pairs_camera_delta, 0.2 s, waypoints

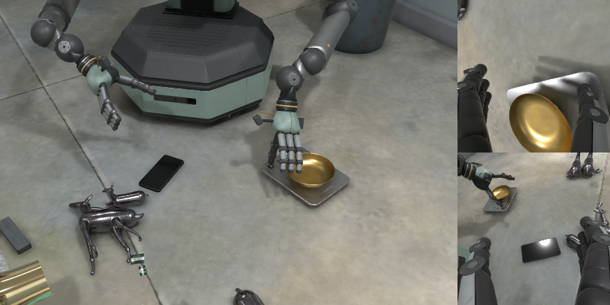R -263 -128 1385, 74 67 0, -56 62 -55, 126, tips 0 -75 145, 23 74 147, 0 74 147, -23 74 147. L 146 30 1422, -9 99 11, -27 -13 95, 126, tips 0 76 145, 23 -74 147, 0 -74 147, -23 -74 147. Camera 1016, 0 -77 -64

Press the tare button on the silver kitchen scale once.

R: position x=+0 y=+0 z=+0 | L: position x=+0 y=+6 z=+5 rotation rx=-0.1 ry=+0.0 rz=+0.0
